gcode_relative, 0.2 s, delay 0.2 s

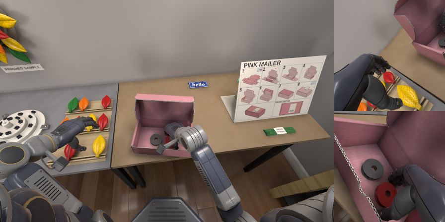R 408 -20 819, 0 0 -100, 90 43 -1, 74, tips 15 2 124, 21 91 125, 4 91 126, -12 92 122, -27 94 107. L 367 300 934, 25 -9 -96, -91 32 -26, 75, tips 15 -2 124, 21 -92 125, 4 -92 125, -13 -92 121, -28 -94 107. Base. Head 0 52. Camera 107 1 1432, 61 0 -79, 0 -100 0

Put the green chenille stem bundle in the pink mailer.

T1 G91 G1 X-1.1 Y0.1 Z26.6 A0.0 B0.0 C0.0 S74.6
